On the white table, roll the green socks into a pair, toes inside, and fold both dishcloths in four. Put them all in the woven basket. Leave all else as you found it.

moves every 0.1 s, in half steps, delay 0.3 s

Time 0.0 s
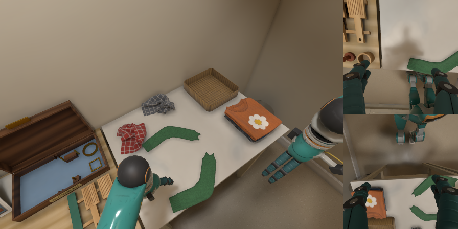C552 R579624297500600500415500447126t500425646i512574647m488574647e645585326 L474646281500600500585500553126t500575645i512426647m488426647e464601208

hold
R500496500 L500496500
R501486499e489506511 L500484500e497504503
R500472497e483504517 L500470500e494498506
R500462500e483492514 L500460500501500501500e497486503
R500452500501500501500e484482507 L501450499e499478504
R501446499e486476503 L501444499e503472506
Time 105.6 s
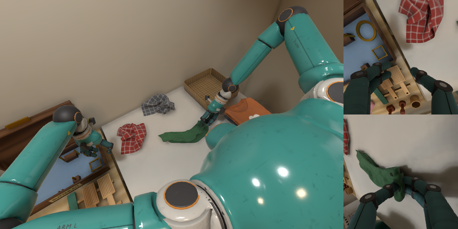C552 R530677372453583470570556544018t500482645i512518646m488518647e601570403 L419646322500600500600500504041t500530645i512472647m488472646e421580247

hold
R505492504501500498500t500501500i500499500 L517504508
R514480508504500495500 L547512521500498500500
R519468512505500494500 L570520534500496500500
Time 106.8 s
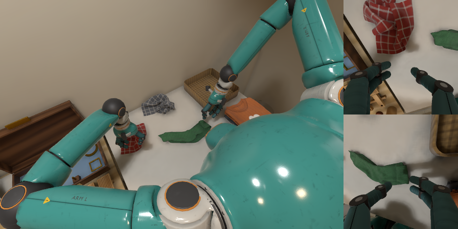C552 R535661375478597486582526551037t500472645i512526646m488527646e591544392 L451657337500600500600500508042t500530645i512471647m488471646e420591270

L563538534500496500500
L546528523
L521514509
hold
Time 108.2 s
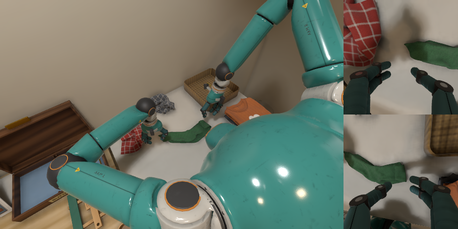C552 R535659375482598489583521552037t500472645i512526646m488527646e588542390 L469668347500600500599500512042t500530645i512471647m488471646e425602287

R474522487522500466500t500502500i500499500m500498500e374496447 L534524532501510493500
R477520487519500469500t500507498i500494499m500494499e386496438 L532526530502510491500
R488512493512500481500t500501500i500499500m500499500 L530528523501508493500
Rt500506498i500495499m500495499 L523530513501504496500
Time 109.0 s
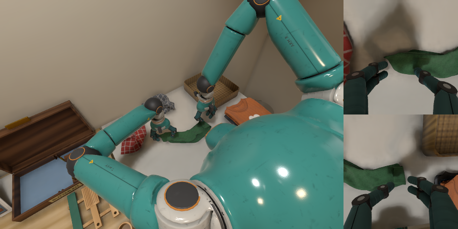C552 R531664373508600505585491553025t500479644i512521646m488521646e561541378 L480677355508600500600492504055t500537645i512465647m488465646e430610295

Ri500501500
hold
Lt500496500i500504500m500504500
L503502500t500495500i500505500m500505500
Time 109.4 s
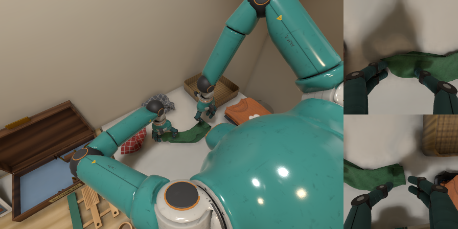C552 R531664373508600505585491553031t500475645i512523647m488524647e561541378 L480679355508600500600492504055t500537645i512464646m488464646e430611296

L504502501
L507502501t500495500i500505500m500505500
L506502499t500495500i500505500m500505500
L506502499t500495500
L506502499t500495500i500504500m500505500
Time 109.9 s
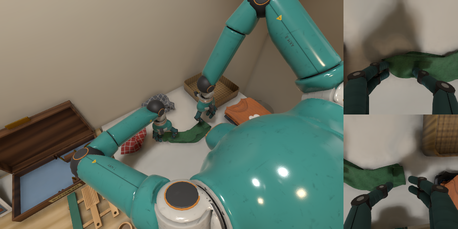C552 R531664373508600505585491553031t500475645i512524647m488524647e561541378 L481679355508600501600492504046t500532645i512469646m488469646e431612296

L507502501t500495500i500504500m500505500
L507502501t500495500i500504500
L506502499t500495500i500504500m500504500
L507502498t500495500i500504500m500504500
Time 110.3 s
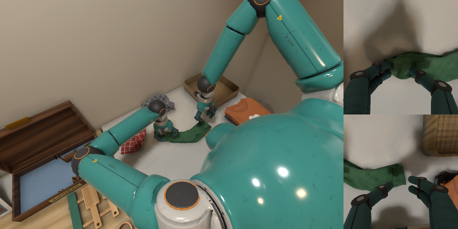C552 R531664373508600505585491553031t500475645i512524647m488524647e561541378 L483679355508600501600492504036t500526645i512473646m488474646e431612297

L508502499t500495500i500504500m500504500
L507502501t500495500i500504500m500504500
L506502499t500495500i500504500m500504500
L506502499t500495500i500504500m500504500
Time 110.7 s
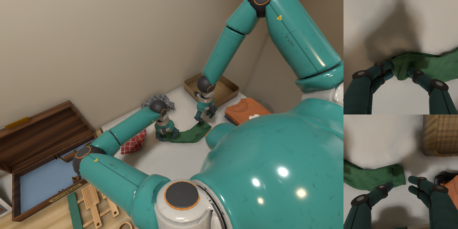C552 R531664373508600505585491553031t500475645i512524647m488524647e561541378 L484680355508600501600492504026t500521645i512477646m488478646e432612297

L506502499t500495500i500504500m500504500
L504502501t500495500i500504500m500504500
L504502501t500496500i500504500m500504500
L504502501t500495500i500504500m500504500
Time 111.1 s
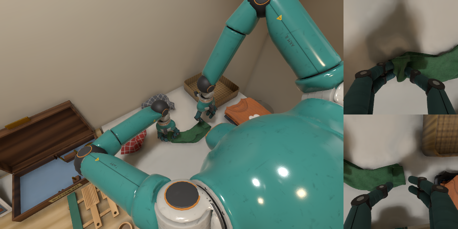C552 R531664373508600505585491553031t500475645i512524647m488524647e561541378 L485680355508600501600492504016t500515645i512481646m488483646e432613298

L504502501i500504500m500504500
L503502500t500496500i500504500m500505500
Lt500495500i500505500m500505500
Li500505500m500506500
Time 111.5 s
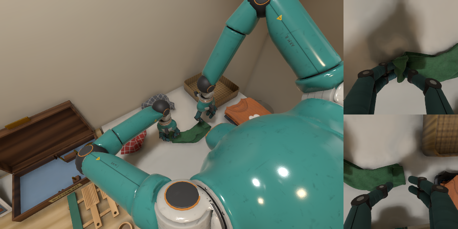C552 R531664373508600505585491553031t500475645i512524647m488524647e561541378 L487679355509600500600491504008t500510645i512485646m488486647e433613299

L500504500t500500499i500506500m500506500
Lt500500499i500507499m500508499
R498502499501498498500 L500504500500500497500i500508499m500509498
R488510496507486485500 L498502499500500480500i500508499m500508499
R479518491512476471500 L496498499501500460500t500498499m500506499
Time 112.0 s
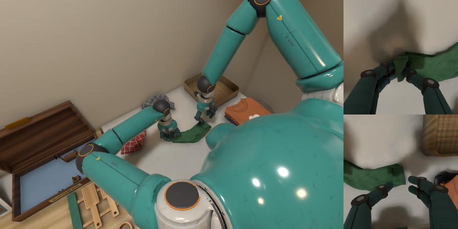C552 R531664373508600505585491553031t500475645i512524647m488524647e561541378 L487679355508600501600492504005t500511646i512488648m488489648e433613299

R473526486514470463500 L493496499501498453500i500508499m500503499
R473530486514468463500 L493494499503498454500i500508499
R482534491510474467500 L496494502504500472500t500496499i500508499
R491536495508482473500 L499496502502500491500t500491497i500506497m500508497
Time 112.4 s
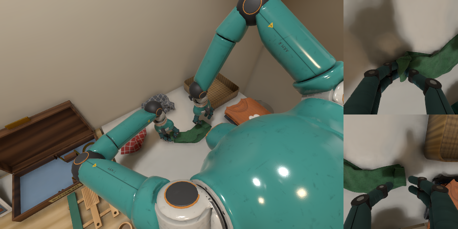C552 R528668371525596514572472564031t500475645i512524647m488524647e549548373 L487679355532595500595468504005t500514647i512492648m488493648e430616291

R502530501504490485500 Lt500486494i500509495m500512495
R512520507 Lt500482492i500512493m500515494
R520508513 Lt500482492
R525502514
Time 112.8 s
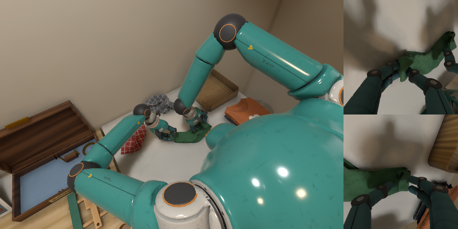C552 R526675371540588524555455571031t500475645i512524647m488524647e538560368 L487678355544590502590456503004t500515647i512494648m488494647e429617287

R525500517
R525500517
R525494517e509484502
R526486515e512478501
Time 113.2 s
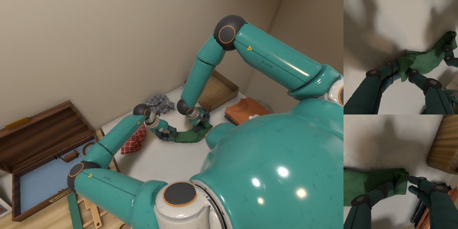C552 R531676374540588525555455571031t500475645i512524647m488524647e540559370 L487678355543590502590457503003t500514647i512494647m488494647e429617287

R526486515
R528494517
R525500517
R523506516
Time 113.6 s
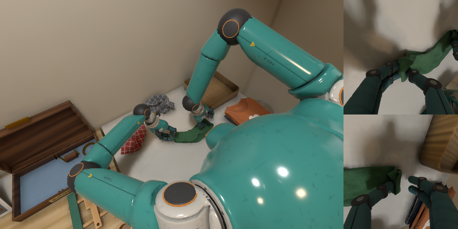C552 R536674377540588525555456571031t500475645i512524647m488524647e543555371 L487678355543590502590457503003t500514647i512494647m488494647e428617287

R523512516
R520512513
R517498511499500504500
R514482508495498509500
